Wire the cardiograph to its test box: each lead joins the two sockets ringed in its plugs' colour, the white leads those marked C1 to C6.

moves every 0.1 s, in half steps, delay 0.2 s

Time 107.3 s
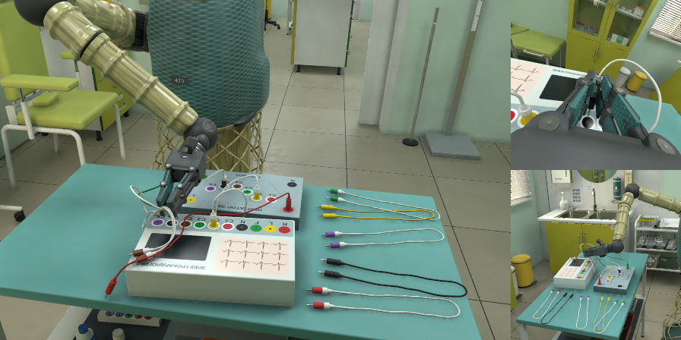C528 R452628454478528406403500523012e373537530

hold
hold
hold
hold
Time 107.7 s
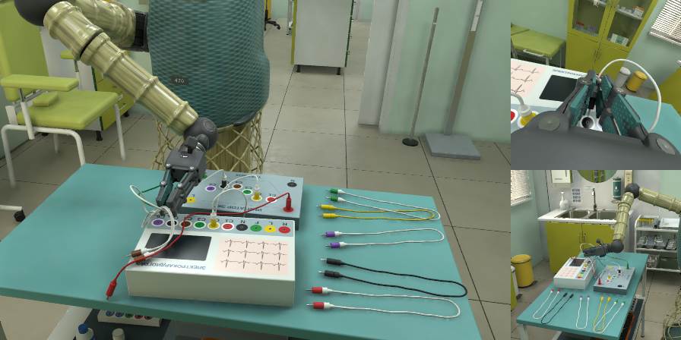C528 R452628454478528406403500523012e373537530

R498506504
R497514507
R498518506
R497516501
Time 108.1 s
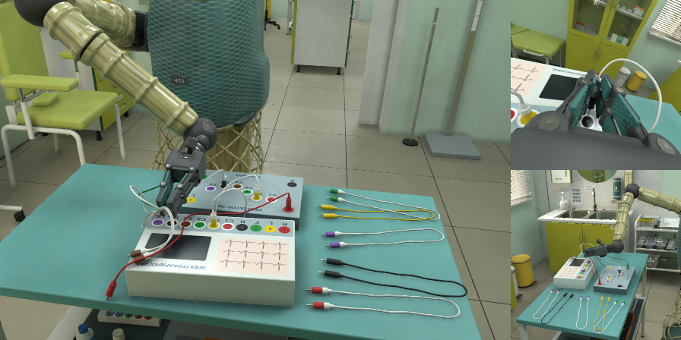C528 R452630455478528406403500523012e373538530

R498512499
R498510499
R499508497
R499508497
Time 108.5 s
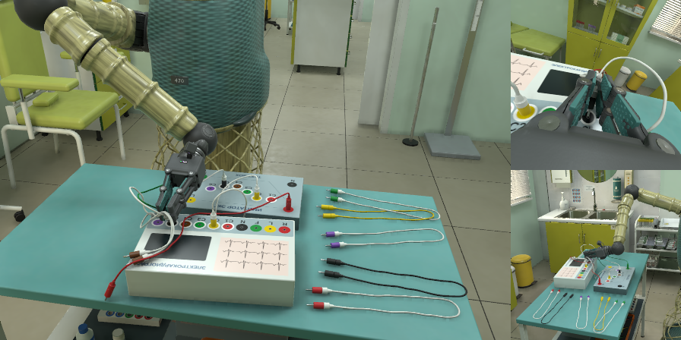C528 R452632455478528406403500523012e373540529

R499506497
R499506497
R499508497
hold
